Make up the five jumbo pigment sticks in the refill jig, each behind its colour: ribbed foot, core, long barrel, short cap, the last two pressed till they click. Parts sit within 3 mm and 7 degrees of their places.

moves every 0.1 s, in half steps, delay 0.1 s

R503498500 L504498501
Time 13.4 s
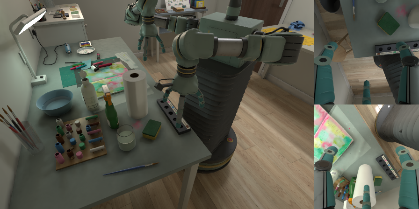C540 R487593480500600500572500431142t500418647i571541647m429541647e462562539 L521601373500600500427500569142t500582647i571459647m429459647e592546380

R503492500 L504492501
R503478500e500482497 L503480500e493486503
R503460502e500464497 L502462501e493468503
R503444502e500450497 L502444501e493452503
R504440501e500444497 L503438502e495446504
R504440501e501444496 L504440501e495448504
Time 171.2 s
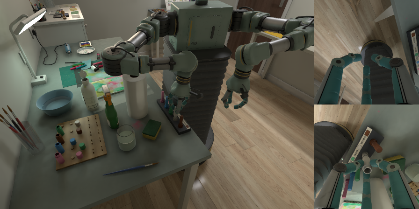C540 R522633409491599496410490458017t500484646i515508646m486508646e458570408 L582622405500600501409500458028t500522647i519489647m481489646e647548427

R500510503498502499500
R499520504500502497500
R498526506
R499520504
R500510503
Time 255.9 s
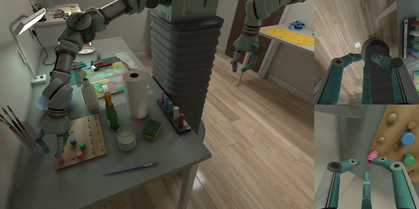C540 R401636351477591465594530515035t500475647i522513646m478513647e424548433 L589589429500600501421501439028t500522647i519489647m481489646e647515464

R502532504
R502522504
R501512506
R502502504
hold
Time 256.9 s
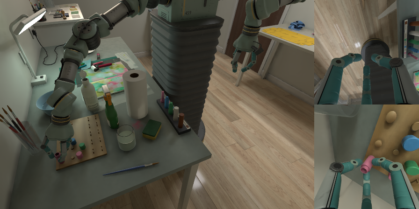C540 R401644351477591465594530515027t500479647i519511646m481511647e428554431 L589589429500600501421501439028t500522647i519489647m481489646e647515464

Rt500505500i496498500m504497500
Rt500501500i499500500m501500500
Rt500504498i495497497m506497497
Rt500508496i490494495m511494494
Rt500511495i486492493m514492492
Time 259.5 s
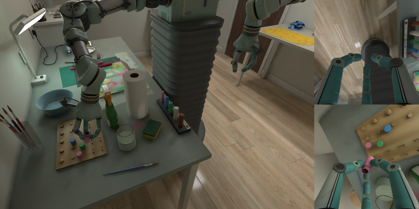C540 R433624362477594475546533583018t500484646i516509646m485509646e420538435 L589589429500600501421501439028t500522647i519489647m481489646e647515464

R599460547538406520500
R597462547537404517500e525488469
R591466548536404516500e525484469
R588466548535404513500
R587470550536404511500
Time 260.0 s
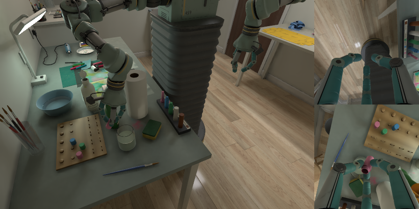C540 R456616373478596485469507595018t500484646i516509646m485509646e423535431 L589589429500600501421501439028t500522647i519489647m481489646e647515464

R585470553537404510500i486494493m511491494
R585472556537402507500
R583474559536402504500
R582478564536402501500
R581480565534404500500i488493493m513493493
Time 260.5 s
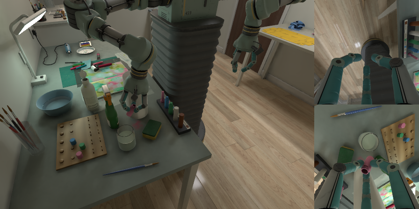C540 R477610387479598498408481536018t500484646i515510646m484508646e431531422 L589589429500600501421501439028t500522647i519489647m481489646e647515464

R579484571534404497500
R577486575535402496500
R572492581535402493500
R569496589536404491500
R565502598535404488500
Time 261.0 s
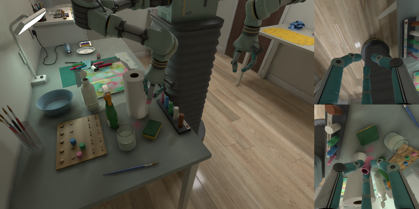C540 R495608405480598509412486455018t500484646i515509646m485508646e441529415 L589589429500600501421501439028t500522647i519489647m481489646e647515464

R562506606535404486500
R552516616533404484500
R542526624533408482500e552520476
R526536622530418482500
R514540608525434486500
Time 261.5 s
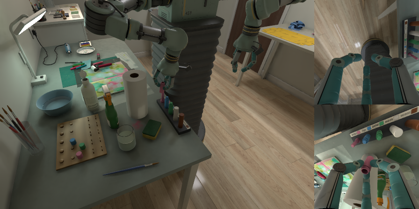C540 R505612429480596519462510408018t500484646i515509646m485508646e450532410 L589589429500600501421501439028t500522647i519489647m481489646e647515464

R503540586517456490500
R496536564509476494500i488492493m513493493
R496522536
R498510516501498498500
R499500504
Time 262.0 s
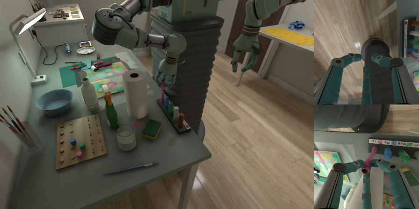C540 R506620445481595523489521403018t500484646i515509646m485508646e456540408 L589589429500600501421501439028t500522647i519489647m481489646e647515464

hold
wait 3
R502498501
R500500500
hold
hold
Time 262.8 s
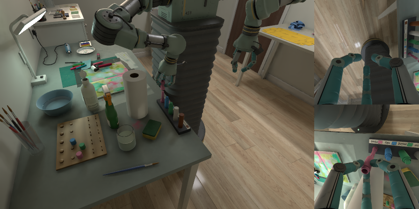C540 R506620445481595523489521403018t500484646i515509646m485508646e455540408 L589589429500600501421501439028t500522647i519489647m481489646e647515464

hold
R505508503499500502500
R508520503497500505500
R508536503
R505544503
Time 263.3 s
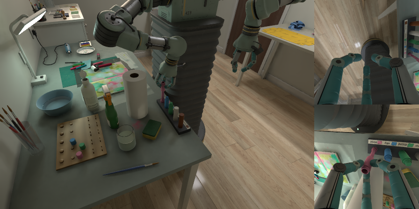C540 R506623445479595522489520403018t500484646i515509646m485508646e457541408 L589589429500600501421501439028t500522647i519489647m481489646e647515464

R500550503
R499550504
R500542503
R500532503
R500522503
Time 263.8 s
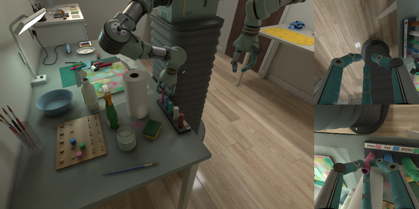C540 R506634445479595522488520403018t500484646i515509646m485508646e460548408 L589589429500600501421501439028t500522647i519489647m481489646e647515464

R500518503
hold
hold
hold
hold
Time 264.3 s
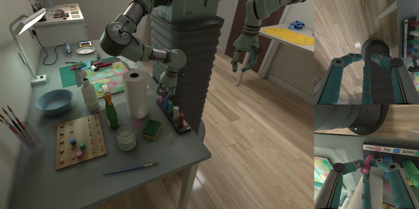C540 R507637445479595522488520403018t500483646i515508645m485507645e461550409 L589589429500600501421500439028t500522647i519489647m481489646e647515464

R493502495
R491500491i488494494m512495495
R499500492
R510500497
R515500506
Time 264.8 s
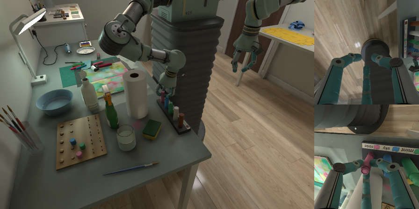C540 R506637444479595522488520403018t500483646i515508645m485508646e460550409 L589589429500600501421500439028t500522647i519489647m481489646e647515464

R512500514
R503500520
R492500519
R485500511
R482500502
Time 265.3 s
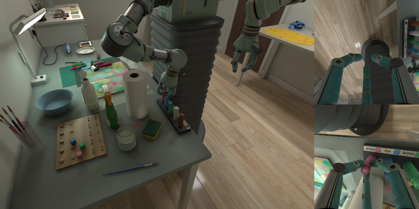C540 R507637446479595522488520403018t500483646i515509646m485508646e462551409 L589589429500600501421501439028t500522647i519489647m481489646e647515464

R492502497
R503504495
hold
hold
hold
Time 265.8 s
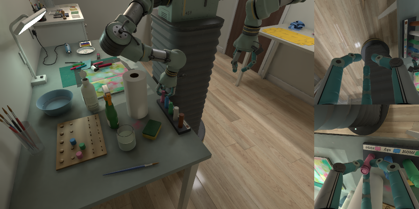C540 R507637445479595522488520403018t500483646i515508645m485508646e461550409 L589589429500600501421500439028t500522647i519489647m481489646e647515464

R499502502
R499500502t500511494i488492493m513493493
R499494502t500512494i487492493m514493493
R499488502
R499480502i486492492
R500474503
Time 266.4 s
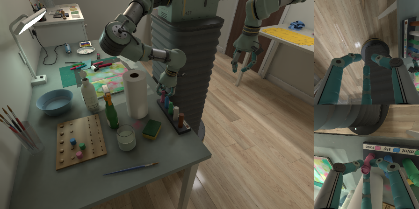C540 R506636445479595522488520403018t500484646i515508646m485508646e460550409 L589589429500600501421501439028t500522647i519489647m481489646e647515464

R500478503
hold
R500496503
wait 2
R500508503495498497500
R500518503492498497500
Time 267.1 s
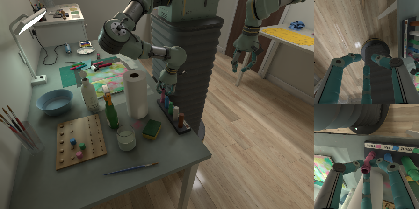C540 R506633445479595522488520403018t500484646i515508646m485508646e460548408 L589589429500600501421501439028t500522647i519489647m481489646e647515464

R498522503492498497500
R500518503
R502510501
hold
hold
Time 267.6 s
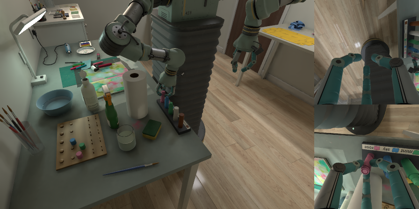C540 R506637445480596518490516402017t500484646i515508645m485508645e460550409 L589589429500600501421500439028t500522647i519489647m481489646e647515464

R499502502
hold
R497502500
R495500497
R491500491
R499500492
